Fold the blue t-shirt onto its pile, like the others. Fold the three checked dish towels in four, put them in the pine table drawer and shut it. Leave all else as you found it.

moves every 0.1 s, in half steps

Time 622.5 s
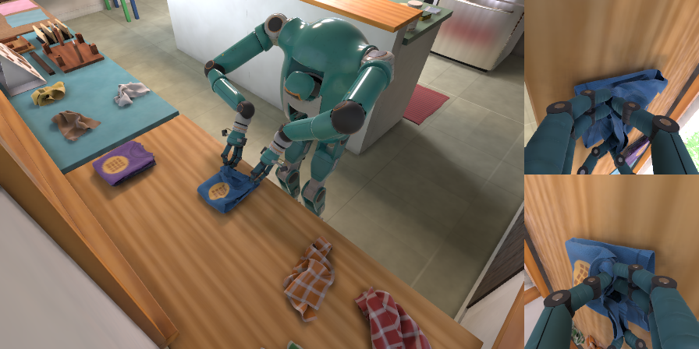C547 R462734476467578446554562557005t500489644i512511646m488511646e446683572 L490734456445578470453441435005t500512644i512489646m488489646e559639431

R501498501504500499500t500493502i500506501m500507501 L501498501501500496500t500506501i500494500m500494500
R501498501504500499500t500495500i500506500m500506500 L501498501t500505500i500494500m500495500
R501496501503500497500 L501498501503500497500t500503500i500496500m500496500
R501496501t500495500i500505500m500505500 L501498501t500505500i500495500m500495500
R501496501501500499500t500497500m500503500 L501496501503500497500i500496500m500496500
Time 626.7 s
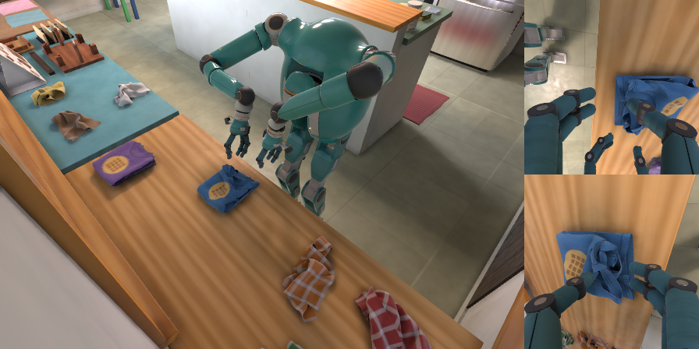C547 R469722480478589461561544566044t500469646i512530647m488530647e443674566 L502716463480598500435487425039t500529646i512472647m488472647e564612434

R495520476489502511500
R493524476490500510500
R490526476492500509500
R488528478492500509500
R487528479492502509500
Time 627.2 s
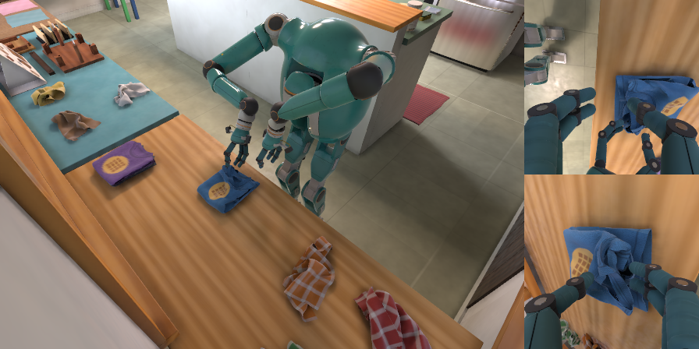C547 R467729473469582452556556561044t500469646i512530647m488531647e446679564 L502716463480598500435487425039t500529646i512472647m488472647e564612434

R491516486
hold
hold
hold
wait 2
R496504496t500501500i500499500m500499500
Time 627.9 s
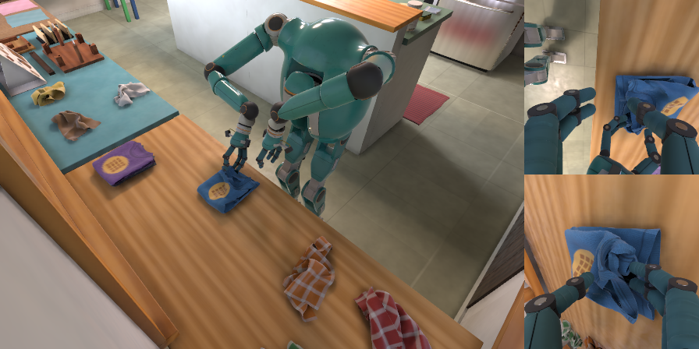C547 R465731471467580451555559559044t500469646i512530647m488531647e447680563 L502716464480598500435487425039t500529645i512472647m488472647e564612434

R491504492499500501500
R494504492t500506499i500496499m500496499
R496504493t500502500i500498500m500498500
Ri500499500
hold
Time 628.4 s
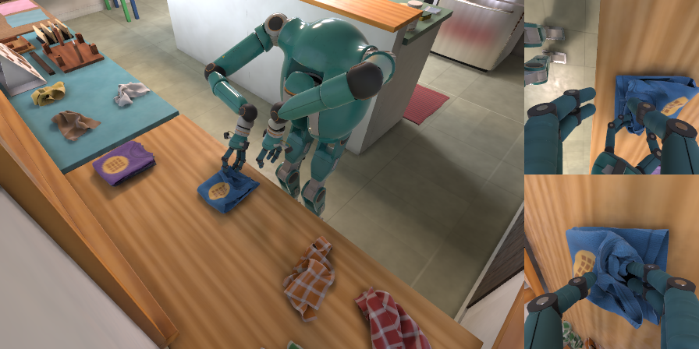C547 R464732469466580450555560559039t500472646i512528647m488528647e447681563 L502716464480598500435487425039t500529645i512472647m488472647e564612434

Rt500502500i500497500m500497500
Rt500506498i500495499m500496499
Rt500502500i500498500m500497500
Rm500499500
Rt500501501i500498501m500497501
Rt500511497i500492498m500493498
R500498500t500522491i500482494m500484495
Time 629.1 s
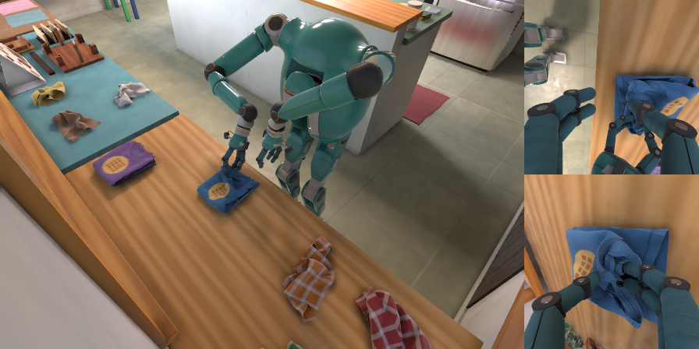C547 R464732469466580450555560559022t500481644i512520646m488521646e447681563 L502716464480598500435487425039t500529645i512472647m488472647e564612434

Rt500525489i500480493m500481493
Rt500512496i500489497m500489497
Rt500501501i500497500m500497500
Rt500497503i500500501m500501502
Rt500489506i500506503m500507504
